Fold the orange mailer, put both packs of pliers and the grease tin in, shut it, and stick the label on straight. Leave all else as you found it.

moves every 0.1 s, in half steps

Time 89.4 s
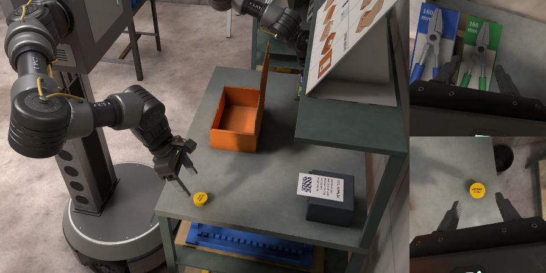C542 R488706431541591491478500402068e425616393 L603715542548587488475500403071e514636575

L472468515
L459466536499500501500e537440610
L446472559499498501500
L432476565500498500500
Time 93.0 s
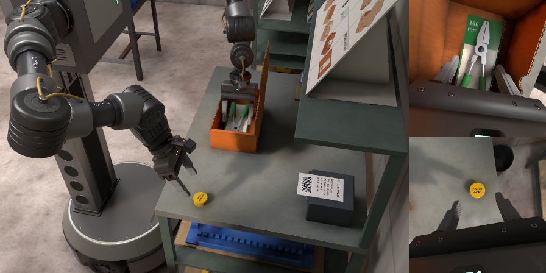C542 R488706431541591491478500402068e425615393 L523717506492593465402500522072e519622584

L499520504
L500512503
hold
hold
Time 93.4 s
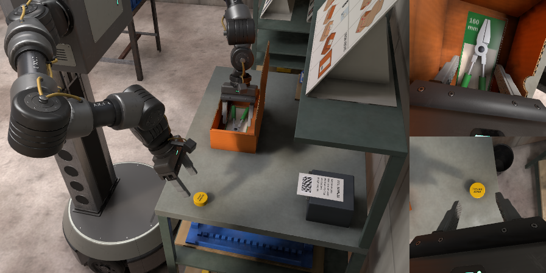C542 R488706431541591491478500402068e425615393 L524719506492593465402500522071e519623584

hold
L500500500500500500500
hold
L500498500
hold
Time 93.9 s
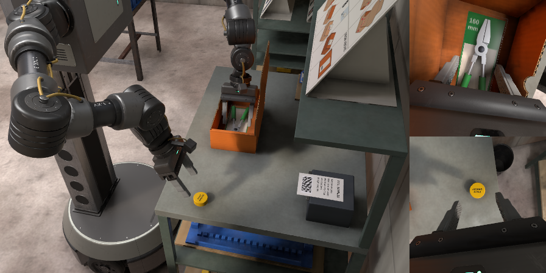C542 R488706431541591491478500402068e425615393 L524719506492593465403500522071e519624584

hold
L500500500500500500512
hold
hold
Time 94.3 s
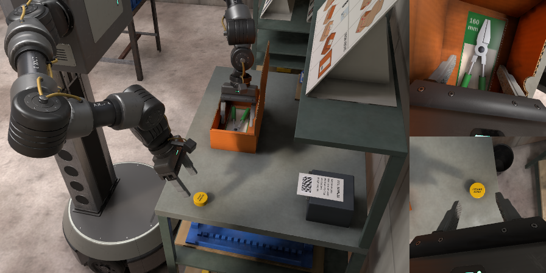C542 R488706431541591491478500402068e425615393 L524719506492593465402500522083e519624584

hold
hold
L499502501503500500500
L500502503
L500492506503500500500
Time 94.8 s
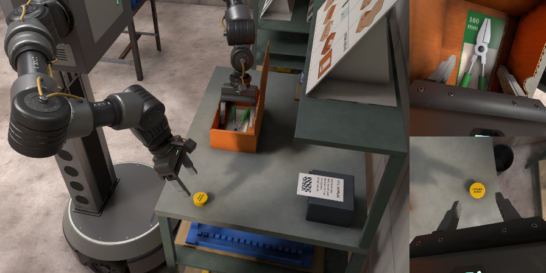C542 R488706431541591491478500402068e425615393 L524719506492594466402500522083e519623583

L502476510
L504452517
L505432524
L507422534500496500500
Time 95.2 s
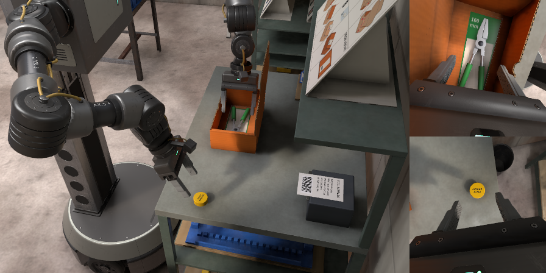C542 R488706431541591491478500402068e425615393 L524708510492594467402500522083e520616588

L505424542500490500500
L499438557497472497500
L497458574496452496500
L495474585493438496500
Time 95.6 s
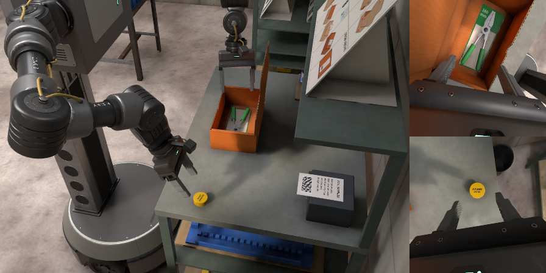C542 R488706431541591491478500402068e425616392 L525696524504593464400503495083e522608603

L494482592493430496500e499490586
L495486594493428496500e494484571
L499490592494430495500
R499500499 L511494594496432496500
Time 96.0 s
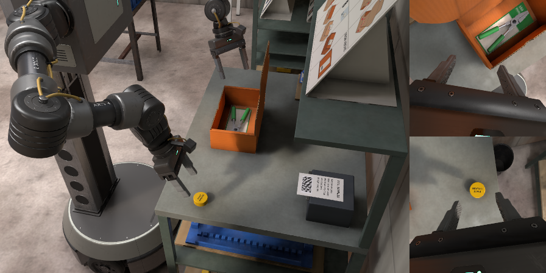C542 R488706431541591491478500402068e425616393 L524693544527590467416504445083e521605620

L524498598496434496500
L535506600496438496500
L544508600496440496500
L550510593496442496500e489496544
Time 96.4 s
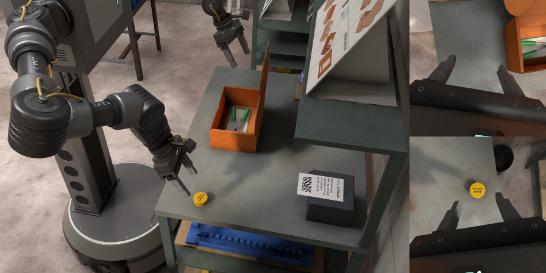C542 R488706431541591491478500402068e425616392 L532694565542588479450503414083e519605632

L556510578496450496500
L566514558498460496500
L577518538500472497500
L588520513499484499500
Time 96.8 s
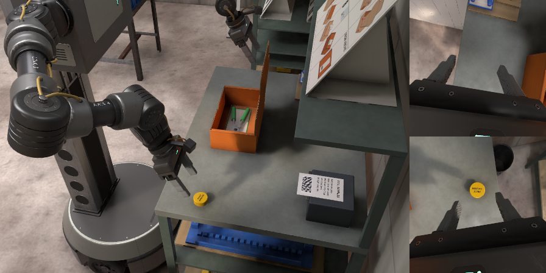C542 R488706431541591491478500402068e425615393 L547697576548587489475502403083e518607638

L599522493
L600524480e512522473
L602524475500504500500e513520463
L604522473e514520453
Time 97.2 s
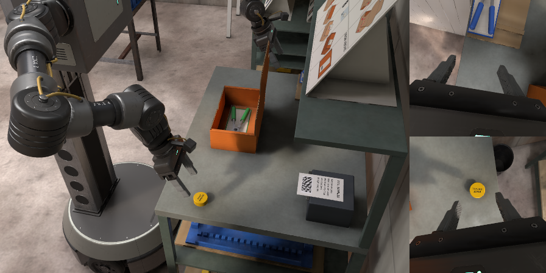C542 R488706431541591491478500402068e425615393 L569702573548587489475502403083e519612633

L602518475
L595516476
L585514478500504497500
L566514482
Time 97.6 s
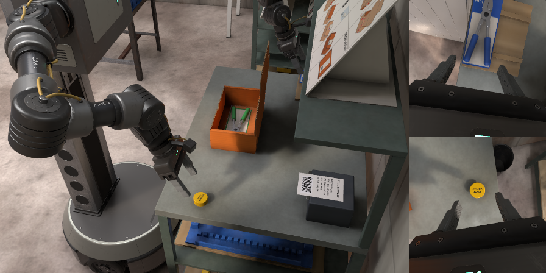C542 R488706431541591491478500402068e425616392 L589706568548587489474502404083e522617621

L543514486
L522508491
L508504497
hold
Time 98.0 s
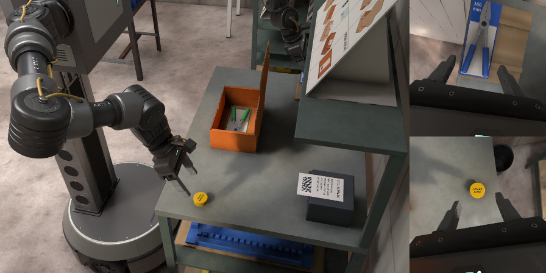C542 R488706431541591491478500402068e425616392 L593708567548587488473502404083e522620616

hold
L501500499
L513504495499498501500
L525512493497498500500
L539518490497498500500
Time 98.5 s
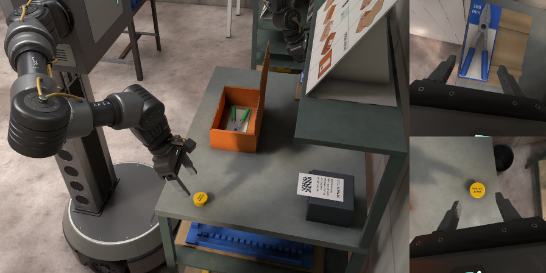C542 R488706431541591491478500402068e425616392 L596709566548587488474501403083e522622613

L543524488
L543522488
L536520490499500499500
L529516492499500499500
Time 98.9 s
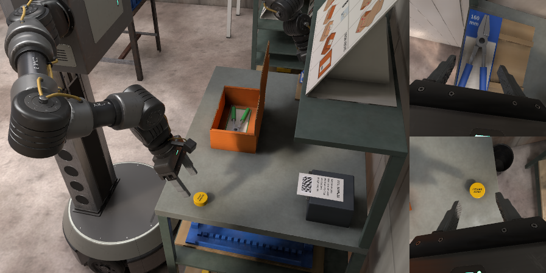C542 R488706431541591491478500402068e425616392 L605714564548587487474500403083e521629601

L524514495
L517510496
L508504497
hold
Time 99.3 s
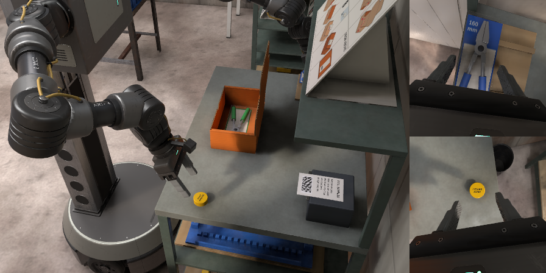C542 R488706431541591491478500402068e425616393 L609716563548587487474499403083e519635591

L501498501
L501498501500500500477
hold
hold
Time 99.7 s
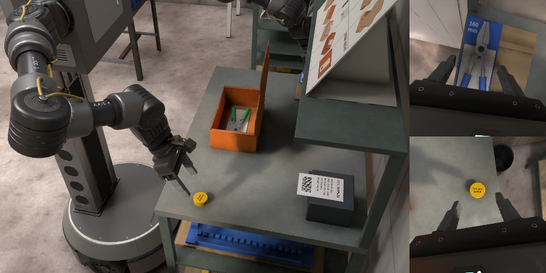C542 R488706431541591491478500402068e425616392 L609716563548587487474500403081e519635590

hold
hold
hold
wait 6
L497494500
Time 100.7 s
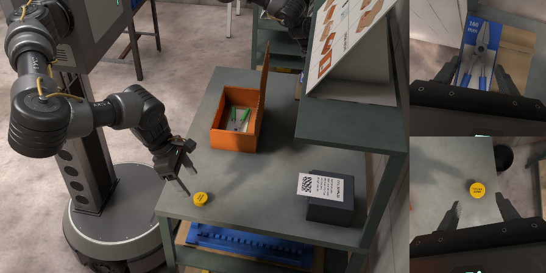C542 R488706431541591491478500402068e425616392 L609716563548587487474500403071e519635590

L493488502
L485478505
L469470501
L444468487500498500500
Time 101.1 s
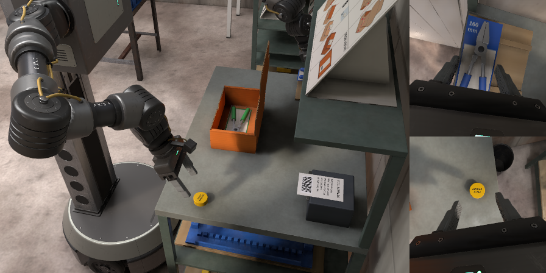C542 R488706431541591491478500402068e425616392 L605712563548587487475500403071e522628600

L421474471
L407480471500498500500
L402482483e501468552
L397486500e498472552
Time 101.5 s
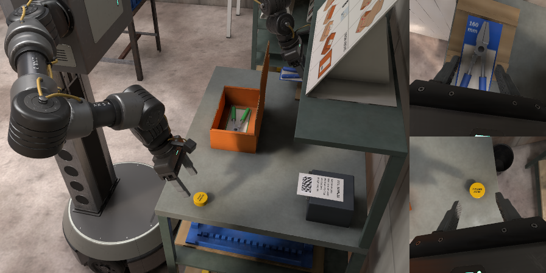C542 R488706431541591491478500402068e425616392 L587708558549586488476500403071e522621613

L395486517500498503500e497478557
L391486524e497480554
L392484526e496480545
L392486526e494482536
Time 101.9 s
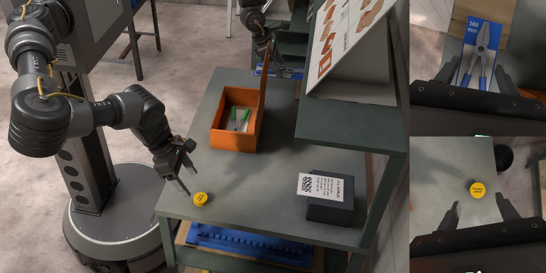C542 R488706431541591491478500402068e425616393 L564704562549586488477500403071e521616625

L393484524e494482524
L395486520501502501500
L399486513501508501500
L409484498501520501500
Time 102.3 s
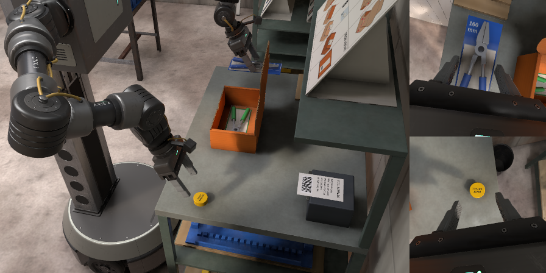C542 R488706431541591491478500402068e425615393 L541700566549586487474500403071e521613629

L420482481501534501500
L432482459501548501500
L444482443500560500500
L457484428499570501500e497510521
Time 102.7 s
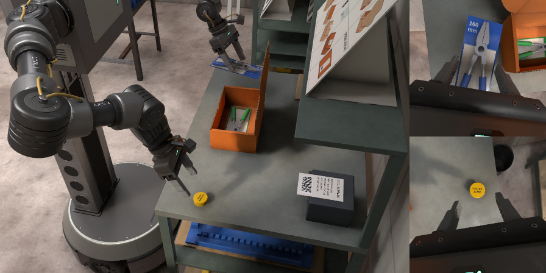C542 R488706431541591491478500402068e425615393 L526696558542586472444500417071e520612630

L468488419499574501500e498514514
Re499500499 L482492410499576501500e501518496
Re500502500 L490496404500576500500e506516476
L496498401499576501500e510510457
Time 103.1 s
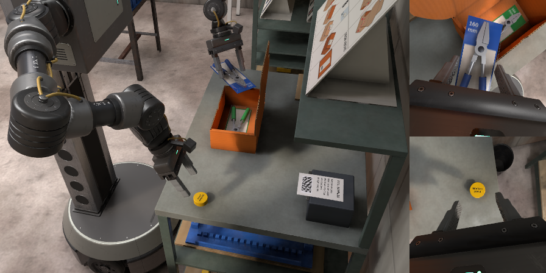C542 R488706431541591491478500402068e425616392 L522695540520587455408500460071e521615629

L500500400499572501500
L503500397497566500500
L503506399499558499500
L503514405499544499500
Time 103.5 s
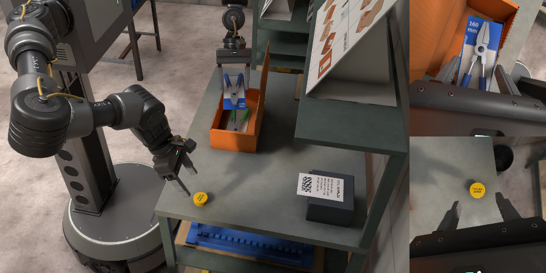C542 R488706431541591491478500402068e425616392 L522695519496587450400500508071e523616612

L505524421500528500500
L504542449500516500500
L503554476
L503562494
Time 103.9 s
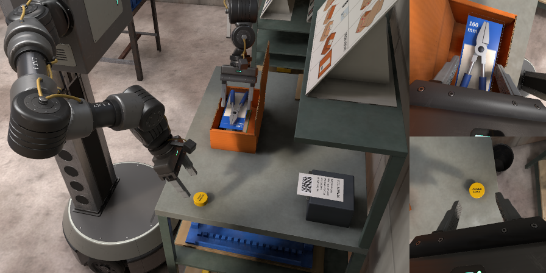C542 R488706431541591491478500402068e425616392 L523704506488587452403499523071e522622598

L504560501
L501548501
L500532500
L500516500
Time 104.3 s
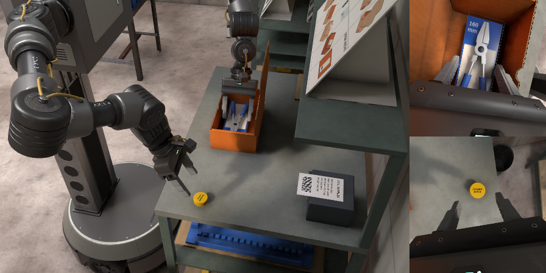C542 R488706431541591491478500402068e425616392 L523714506489587451402500522071e521629596

L499506501
hold
hold
R504514496 L500502500500500500512
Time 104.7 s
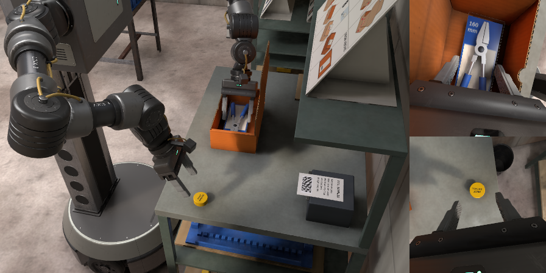C542 R488706431541591491478500402068e425616392 L523715506489587451402500522071e521629596

R510528493
R515542489
R518552487 L500500503
R521548489499502499500 L502490507
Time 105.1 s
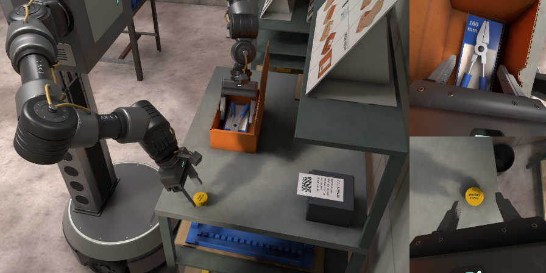C542 R491716428541591491478500403068e426621393 L523715507489587451402500522083e521630596

R521536492499502499460 L503478511
R517522496 L505458524
R510512498 L507440537
R504506498 L506432546501494501500
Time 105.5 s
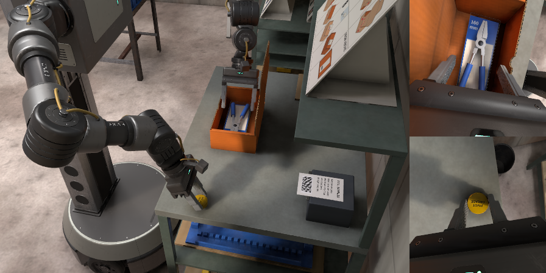C542 R495720427541591490477500403039e429624394 L525705512489587451402500521083e522624602

L504432558503482503500e505448562
L497448571507464507500
L491462584510448509500
L487474588513438509500
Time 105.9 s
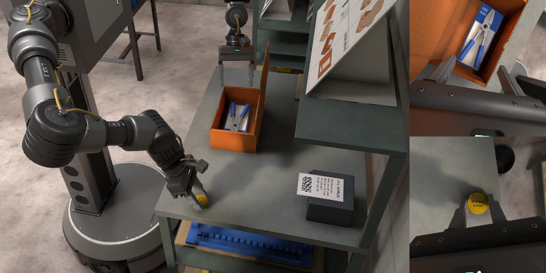C542 R495720427541591490477500403038e429624394 L523694529500589454401495491083e522615617

L488476587513434509500
L492482577510440509500
L497486565507446507500
L502488554503452506500e493478529
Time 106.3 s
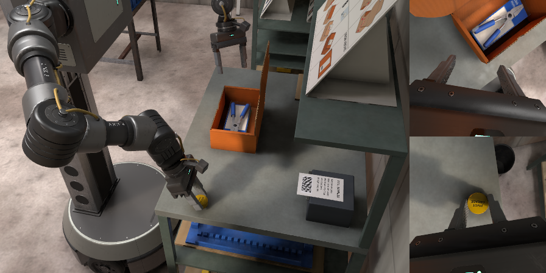C542 R495720427541591490477500403038e429624394 L522691544513592463414491449083e521610628

L505490545500458503500
L506490541499462501500
L504492539500462503500
L506492541499462501500
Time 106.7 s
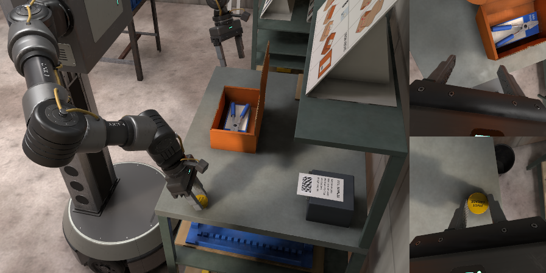C542 R495720427541591490477500403038e429624394 L523688554522592467433489426083e519607633

L506492541499462501500
L506490541499462501500
L506490541499460501500
L506490538499462501500
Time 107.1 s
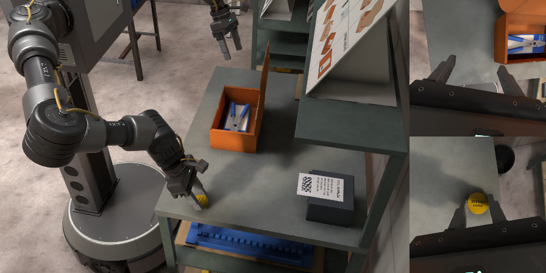C542 R495720427541591490477500403038e429624394 L524686562530591473457487411083e518605637

L506492535499464501500
L504494525500474500500
L502498515501486501500e498482496
Re504494501 Le500490497
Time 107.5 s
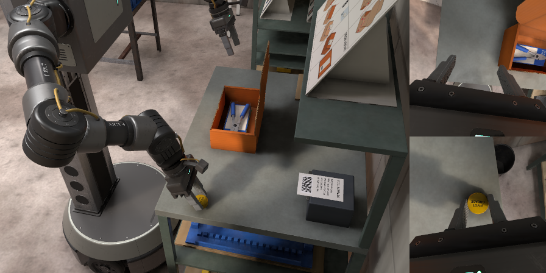C542 R495720427541591490477500403038e429624394 L525685567533592477472487405083e517602638

L500500500500498500500
hold
L500500500
R500500500
R500496500
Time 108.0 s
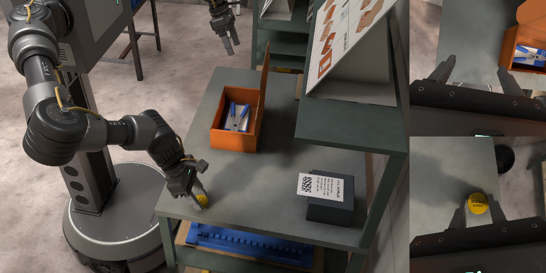C542 R495720427541591490477500403038e430623395 L525685567533592477473486405083e517601638

R499486501
R500468503
R503450508
R507436525
